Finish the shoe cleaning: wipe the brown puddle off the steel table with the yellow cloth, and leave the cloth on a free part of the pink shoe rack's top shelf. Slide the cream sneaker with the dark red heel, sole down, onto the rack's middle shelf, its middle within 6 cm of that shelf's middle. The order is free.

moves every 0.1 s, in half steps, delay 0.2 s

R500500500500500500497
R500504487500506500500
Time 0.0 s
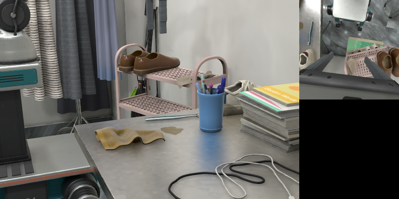C516 R504554677500600500467500595128e428452643

R498512465500514500493
R494522434500524500500
R493530408501534502494
R490536389499540503500
R490540380499544503494
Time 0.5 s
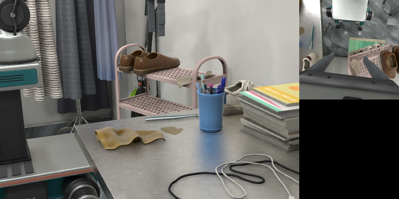C516 R503557669500600500477500597112e428452641

R487542377498546501500
R485540378500546500494
R482540377499546498500
R483540379499546498493
R481540380499546498500
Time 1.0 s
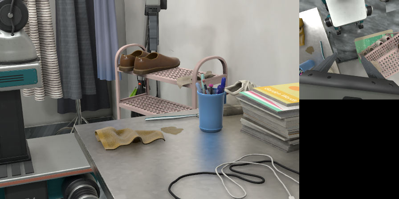C516 R501565643499600500510500599100e426450634

R480540378499546498494
R479540379499546498500
R477540380498546496494
R475538381496546497500
R475538381496546495500
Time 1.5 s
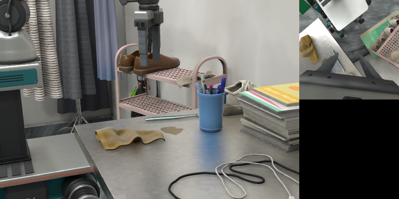C516 R497574617500600500544499590081e427449628

R473538382496546495500
R470538381496546495500
R469538382494546496500
R469538382494544496497
R466538381494544496500
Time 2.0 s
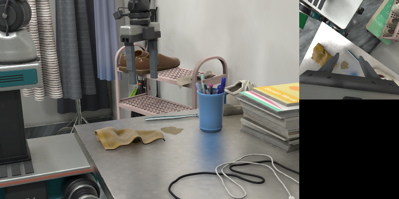C516 R491583590503600497573500569081e430451621

R462538381493546495500
R461536383491544495500
R462534387489544496500
R466530403492538497500
R473524422493530499500
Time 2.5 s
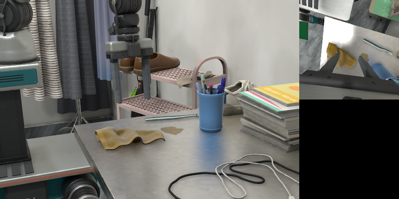C516 R484590567504600492590500543078e435455613

R482516449495518498500
hold
hold
hold
R500500500
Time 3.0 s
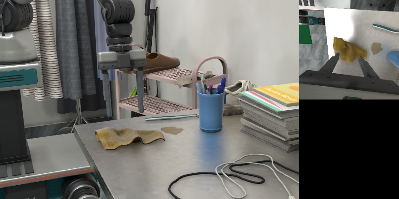C516 R479595551503599487597500524078e439459607

hold
R501512497
R500532496500496500500
R501552493500492500500
R500568491500488500500
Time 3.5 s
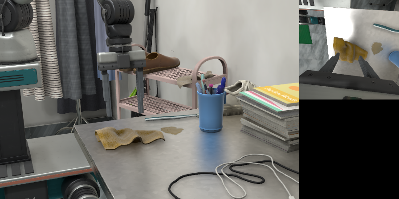C516 R479596551504599486597500524078e439460607

R500568491500490500500
R501558493
R501546497500496500500
R499538498
R502528499
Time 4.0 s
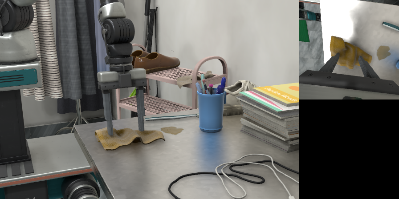C516 R479609549504599487595500530078e445466600

R501516497500500500490
R501508497500500500490
R499508498500500500490
R500508496500500500490
R500508496500500500490
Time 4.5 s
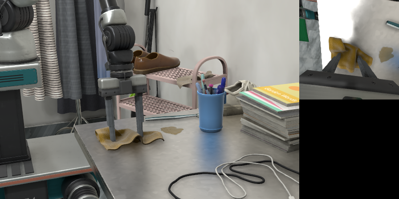C516 R479613549504599487595500531068e447469598

R500508496500500500490
R498508496500500500490
R499508498500500500490
R499508498500500500490
R499508498500500500490
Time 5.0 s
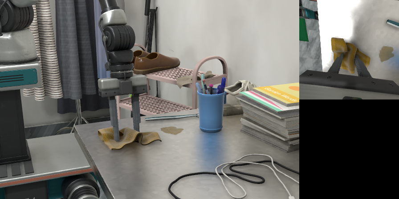C516 R479613548504599487595500531040e447470597

R499508498500500500490
R500508500500500500490
R500508500500500500490
R498508501500500500490
R498508501500500500490
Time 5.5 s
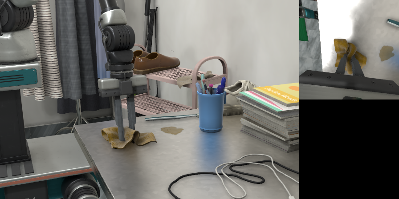C516 R479613548505599487595500531019e447470597

R498508501501500502494
R498508501501500502494
R498510501501500502495
hold
hold
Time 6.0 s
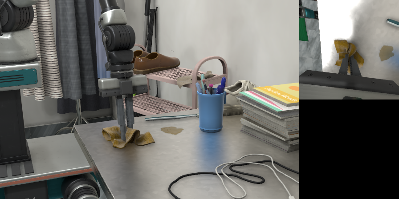C516 R480613548505599487595500531008e447470597

R505488506
R515466513500498500500
R532448520497488499500
R543442524496478497500
R545460524494466496500
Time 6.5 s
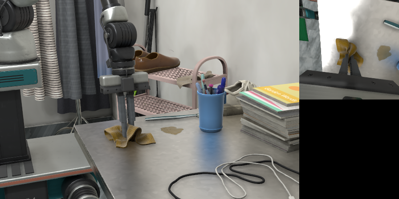C516 R480611548504599487595500532008e446469598

R545478523493460495500
R542492522493456495500
R542496522495454494500
R542496522495454494500
R542496522495454494500
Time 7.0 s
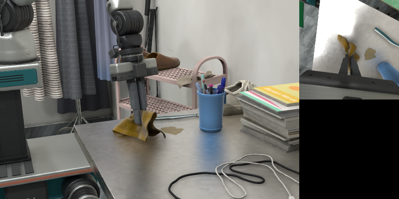C516 R490603553511598485585499553008e443464603

R543496524495454494500
R540496523493456495500
R540496523493456495500
R537496522495458494500
R533498517495464494500
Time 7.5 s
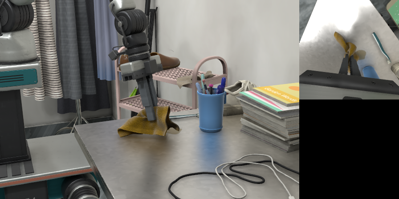C516 R500602559521597486559499580008e441463600

R524498513497474495500
R515500508498484496500
R506500504
hold
hold
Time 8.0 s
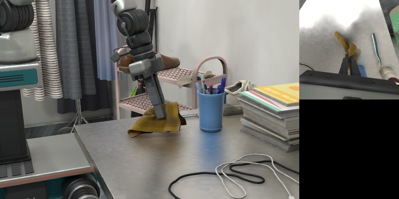C516 R505602562527596488541500591008e440463596

hold
hold
hold
R510518506
R521536512
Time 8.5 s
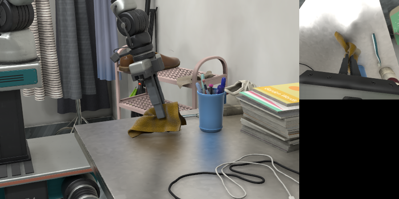C516 R505602562527595488541500591008e440463596

R531552518
R535556521
R537546526
R534532532
R504516527500500500500
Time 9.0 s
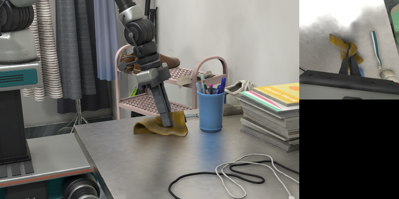C516 R510609565527596488541500591008e446469596

R472514516
R461514488
R467514460
R498514445
R527512451
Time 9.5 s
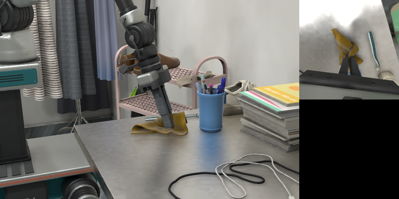C516 R510612567528595488541500591008e448470598

R549512478
R559512507
R548512539
R529512559
R497512566
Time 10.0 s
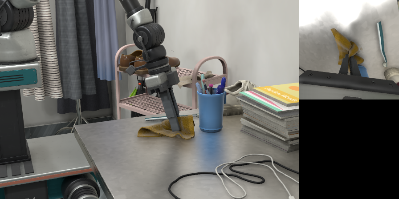C516 R516612561527596488541500591008e450474595

R467512561
R442512540
R431514514
R435514481
R448514454
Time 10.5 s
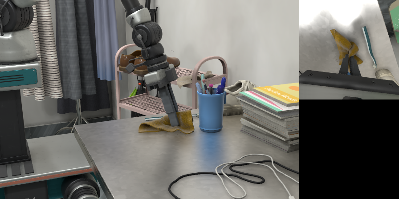C516 R514612572529595487541500591008e450471602

R476512438
R502512437500500504500
R524512464
R530512498
R520506532
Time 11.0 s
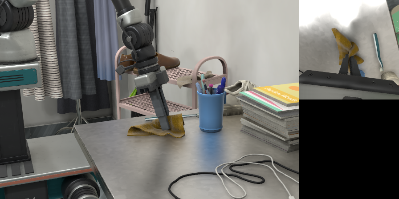C516 R509612564527596489541499591008e446470594

R502496555
R486464558
R476428552
R471398550
R464390558
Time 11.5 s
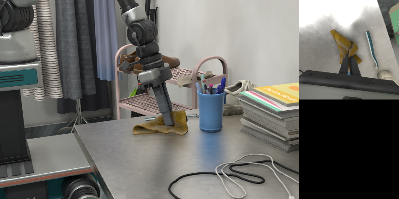C516 R511608571527596488541500591008e448469600

R455400571
R447410582
R443420588
R445428587
R452442575
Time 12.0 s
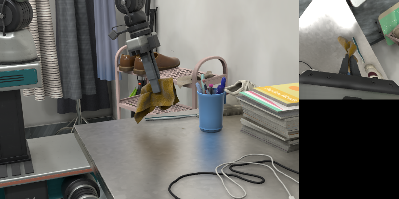C516 R502586585527595488541500591008e432453614

R464458558
R478476533
hold
R497498504
hold
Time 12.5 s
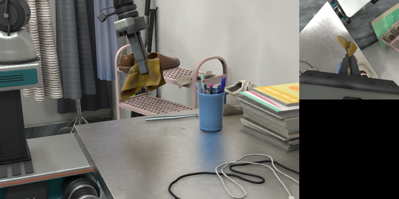C516 R493576598527596488541500591008e416444624

hold
hold
hold
hold
hold
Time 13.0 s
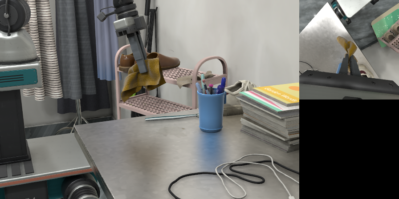C516 R493576598526596488541500591008e415444624

hold
hold
hold
hold
R500500500500498500500
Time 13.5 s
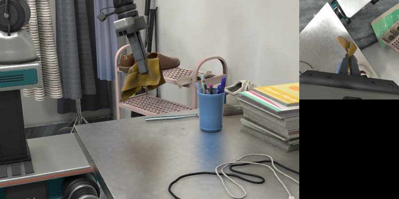C516 R493576598526596488541500591008e416444624

hold
hold
hold
hold
hold
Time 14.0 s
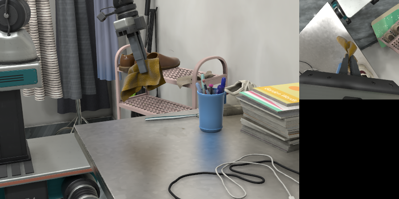C516 R493576598527596488541500591008e416444624

hold
hold
hold
hold
hold
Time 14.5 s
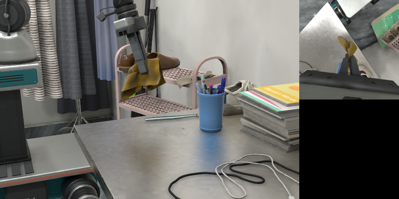C516 R493576598527596488541500591008e416444624

hold
hold
hold
hold
hold
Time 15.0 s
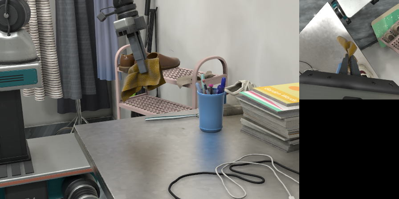C516 R493576598527596488541500591008e416444624

hold
R515512486
R534526470499498498500
R555546449499496498500
R571558436498494496500
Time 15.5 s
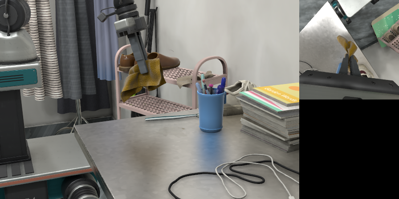C516 R494577597527596488540500591008e416444624

R579566425498494496500
R581570425497494495500
R575572430
R567574441500496496500
R556574455
